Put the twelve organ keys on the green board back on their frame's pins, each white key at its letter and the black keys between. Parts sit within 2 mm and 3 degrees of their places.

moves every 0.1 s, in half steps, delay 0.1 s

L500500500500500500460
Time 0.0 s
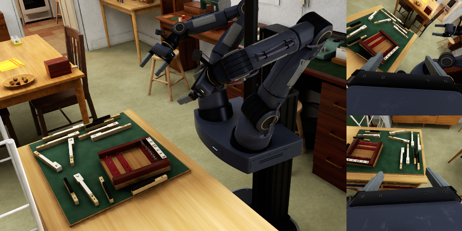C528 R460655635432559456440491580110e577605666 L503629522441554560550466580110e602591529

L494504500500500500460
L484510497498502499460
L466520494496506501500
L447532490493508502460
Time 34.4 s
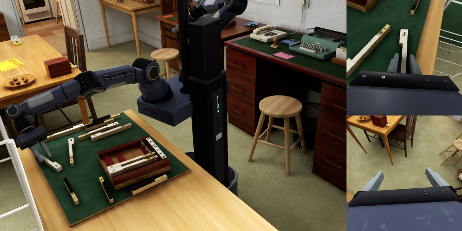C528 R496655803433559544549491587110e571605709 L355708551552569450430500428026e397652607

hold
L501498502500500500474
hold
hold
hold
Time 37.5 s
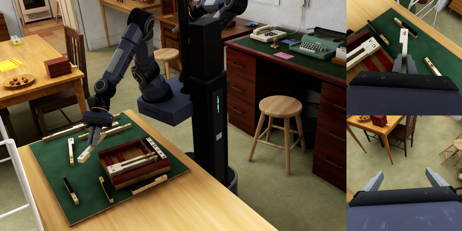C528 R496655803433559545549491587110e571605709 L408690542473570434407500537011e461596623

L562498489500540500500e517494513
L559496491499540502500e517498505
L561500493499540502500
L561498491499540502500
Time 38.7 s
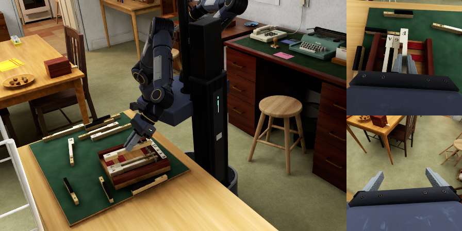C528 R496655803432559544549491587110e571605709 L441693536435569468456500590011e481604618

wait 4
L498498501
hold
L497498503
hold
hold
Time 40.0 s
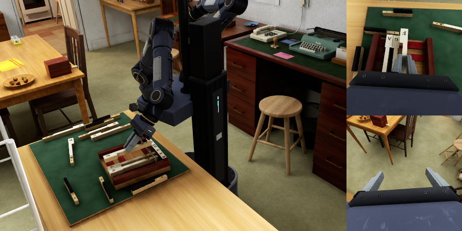C528 R496655803432559544549491587110e571605709 L440694536436570469457500590011e481605617

L499514502
L499516502
L498520501
L498522499
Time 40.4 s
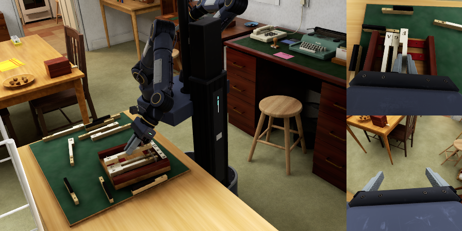C528 R496655803432559544549491587110e571605709 L441697536436570469456500590011e482607616

L498520499
L498516501
L498512501
L498508501
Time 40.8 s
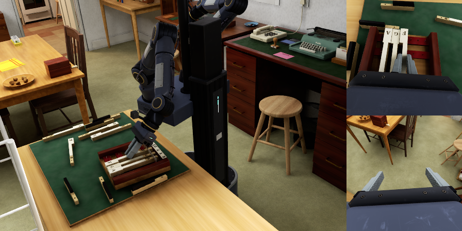C528 R496655803432559544549491587110e571605709 L441701536436570469456500590011e484609614

hold
hold
L498502501500500500510
L498500501500500500506
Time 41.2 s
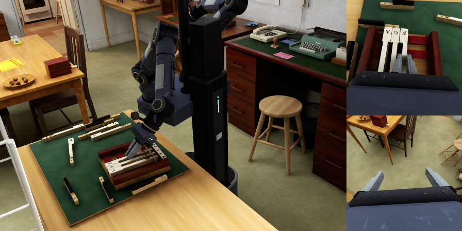C528 R496655803432559544549491587110e571605709 L441702536436570469457500590011e485610613

hold
hold
hold
hold
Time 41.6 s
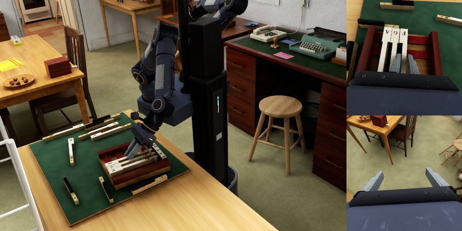C528 R496655803432559544549491587110e571605709 L440702536435570469457500590017e485610613

hold
L499486502
L499472502
L499458502
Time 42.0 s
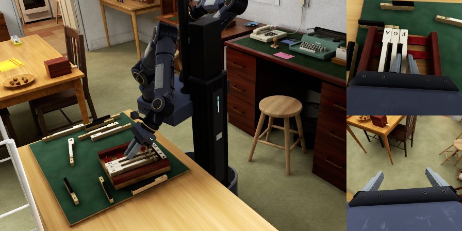C528 R496655803432559545549491587110e571605709 L440701536436570469457500590017e485609614

L498452508501500498510
L493462523504500493500
L487474542506498487500e447456532
L481488563510498482500
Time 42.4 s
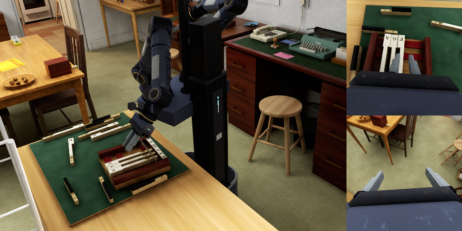C528 R496655803432559545549491587110e571605709 L440693539438573470456500590027e480603618

L475494582511496476500
L471498596515496471500
L469500603515496469500e400452568
L470500602517496470500
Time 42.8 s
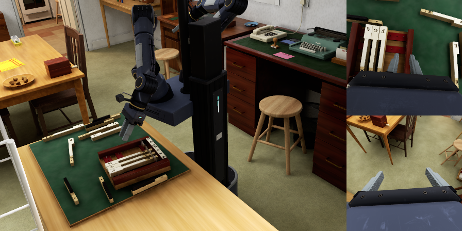C528 R496655803433559545549491587110e571605709 L435691557453585475454500589027e463592629

L471500604517496470500
L469500603517496470500
L469500603517496470500
L470498602517496472500
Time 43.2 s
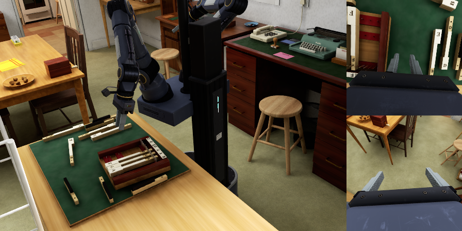C528 R496655803433559545549491587110e571605709 L428692578474595485451500587027e437587645

L470500602519498472500e381536592
L473510592518498474500e416534577
L479518577515498477500e445528559
L484522554511498484500
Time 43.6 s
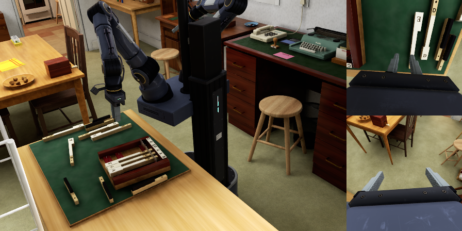C528 R496655803433559544549491587110e571605709 L423693598494600496448500586027e412594664

L490522534507498492500
L495512515
hold
hold
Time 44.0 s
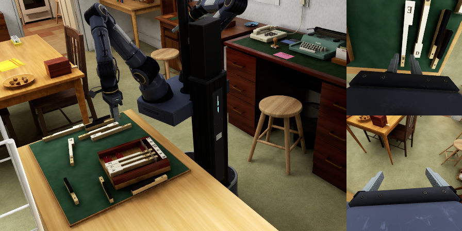C528 R496655803433559544549491587110e571605709 L421697604500600500447500585027e407596669

hold
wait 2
L502500499
hold
hold
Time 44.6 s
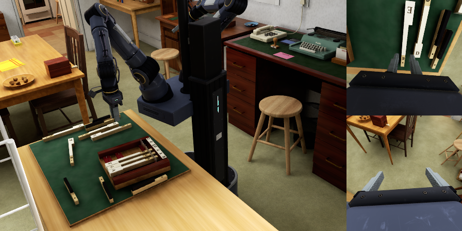C528 R496655803433559544549491587110e571605709 L421697604500600500447500585027e407596669

hold
L498512499
L498524499
L499532498
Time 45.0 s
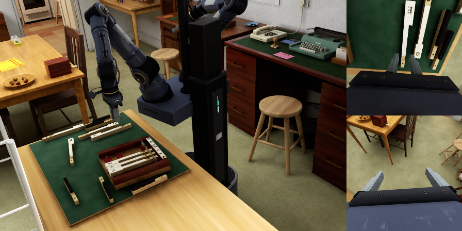C528 R496655803433559544549491587110e571605709 L421699604500600500448500585027e407596668

L499536498
L500536500
L502530501
L500522500
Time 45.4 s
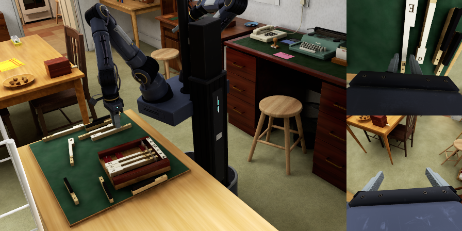C528 R496655803433559544549491587110e571605709 L421706604500600500448500585027e409595661

L500514500
hold
hold
hold
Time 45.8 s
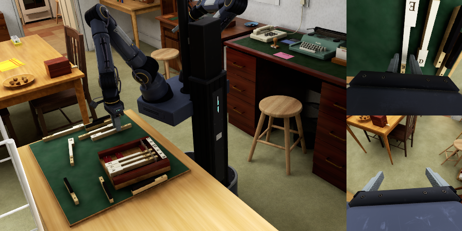C528 R496655803433559544549491587110e571605709 L421709604500600500448500585027e410595658

L500500500500500500473
hold
hold
hold
hold
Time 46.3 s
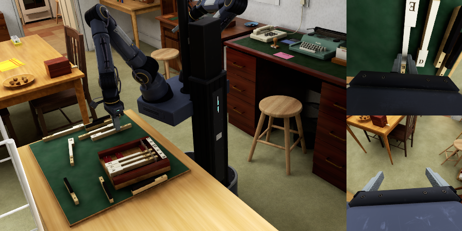C528 R496655803433559544549491587110e571605709 L421709604500600500448500585012e410595658

hold
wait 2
L499482502
L500462500
L504440493
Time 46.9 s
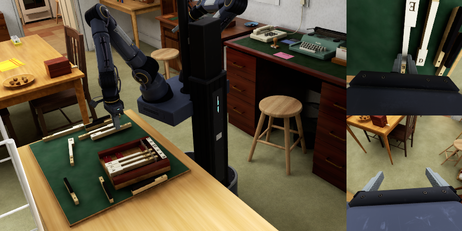C528 R496655803433559544549491587110e571605709 L420706604500600500447500585012e410595659

L510428482500502500500
L518430461
L526440441501502498500
L532466428501502498500
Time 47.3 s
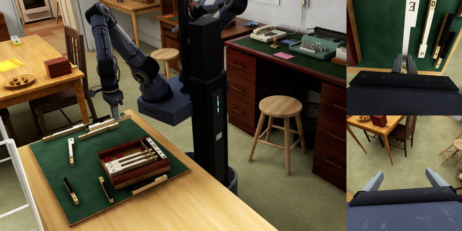C528 R496655803433559544549491587110e571605709 L423693598500600500448500586012e409595665

L536488423500504500500e588466416
L532500436502504501500e647454412
L524496449499502502500
L515494458496502501500
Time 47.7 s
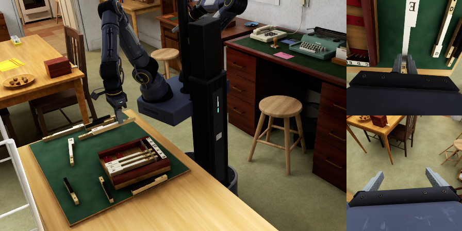C528 R496655803433559544549491587110e571605709 L430690584500600502450499587012e427589649

L511498464
L512502468
L514500469500502500500
L521498452
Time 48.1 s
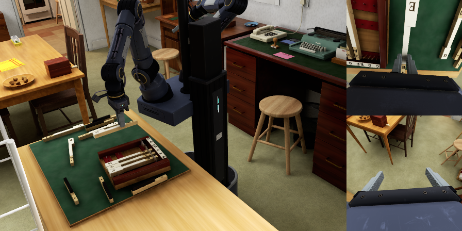C528 R496655803433559544549491587110e571605709 L432690576500600500451500587012e449587639

L531498426500504500500
L540500408500506500500e569542423
L543500404e565550423
L538504413498504499500
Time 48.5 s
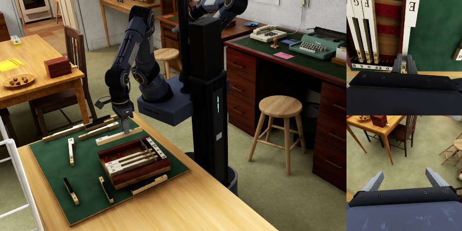C528 R496655803432559544549491587110e571605709 L439690559500600501454499589012e461593626

L533510424
L526512441498504499500
L515510463
L508506481
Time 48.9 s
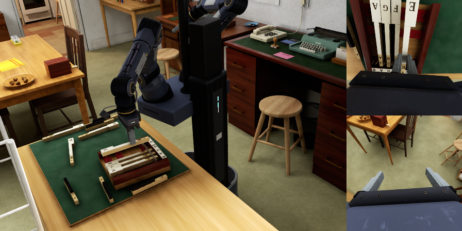C528 R496655802432559544549491587110e571605709 L446692544500600501456500590012e469603614

hold
hold
hold
hold
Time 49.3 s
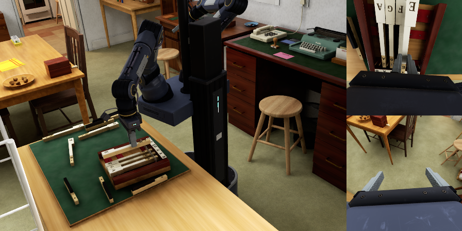C528 R496655803432559544549491587110e571605709 L447693543500600500456500590012e470605612

hold
L497498503
L496498505
hold
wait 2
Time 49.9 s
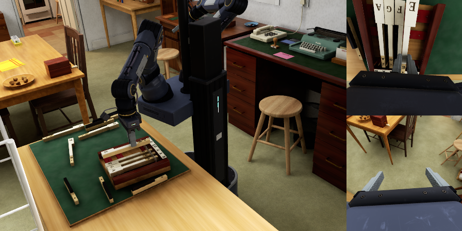C528 R496655803432559545549491587110e571605709 L446693543500600500456500590012e469605612

L502500501
L502504501
L499508502
L499512502
L499514502
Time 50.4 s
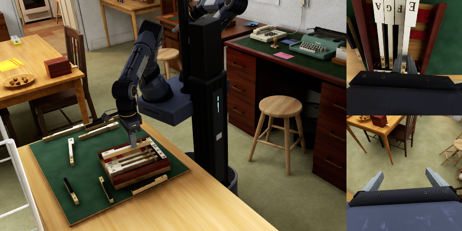C528 R496655803432559545549491587110e571605709 L447694543500600500456500590012e470605612

L499516502
L499518502
L499518502
L499516502
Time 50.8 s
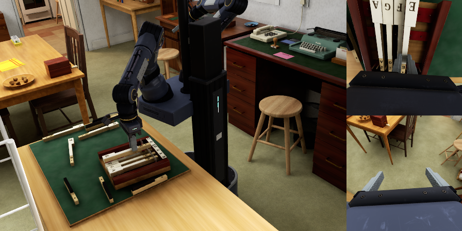C528 R496655803432559544549491587110e571605709 L447698543500600500456500590012e470607610

L499514502
L499512502
L499506502
L499502502
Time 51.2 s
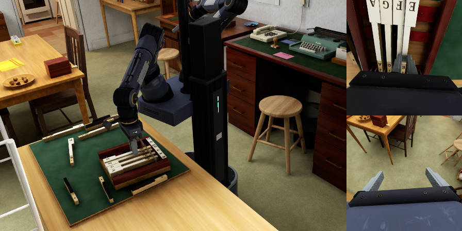C528 R496655803432559544549491587110e571605709 L447701543500600500456500590012e470608609

hold
hold
L499498502500500500510
L499498502500500500505
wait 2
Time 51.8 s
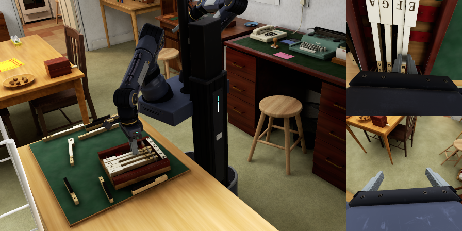C528 R496655803432559545549491587110e571605709 L447701543500600500456500590014e471608609

hold
hold
L499496502
L499486502
L499472502
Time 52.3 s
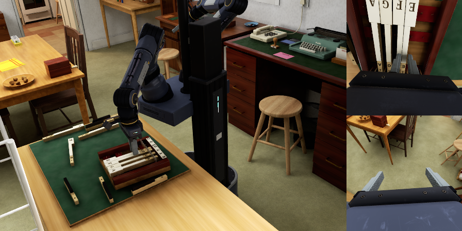C528 R496655803432559545549491587110e571605709 L447701543500600500456500590017e471608609

L499460504
L496454505500504500510
L493464508500510500500
L488478513500518500500
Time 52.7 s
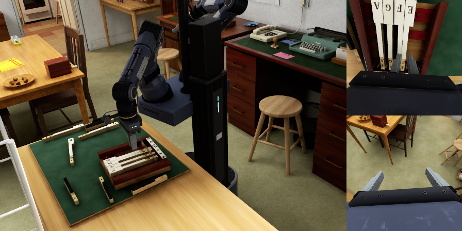C528 R496655803433559545549491587110e571605709 L446694543500600500457500590017e470605612

L484490520500526500500
L480496525500534500500
L477500529500540500500
L474498530500540500500
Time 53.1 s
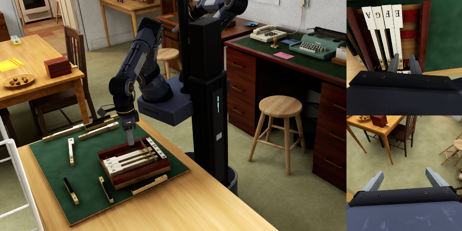C528 R496655803433559545549491587110e571605709 L443691547500600500474500597027e469603614

L475498528500540500500
L475498528500540500500
L475500528500540500500
L475498528500540500500
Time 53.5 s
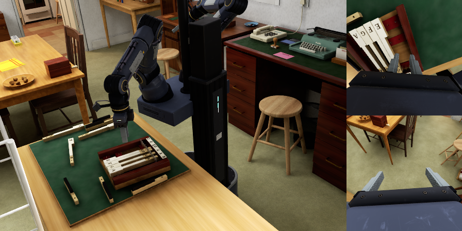C528 R496655803433559545549491587110e571605709 L438691552500600500504500600027e470601617

L475498528500540500500
L475498528500540500500
L474500530500540500500
L475500528500538500500
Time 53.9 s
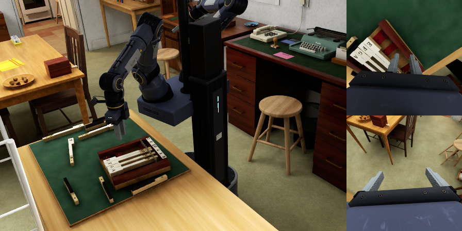C528 R496655803433559545549491587110e571605709 L433691558500600500533500594027e470600619

L475498528500538500500
L475498528500540500500e510502503
L475498528500540500500
L476500530500540500500
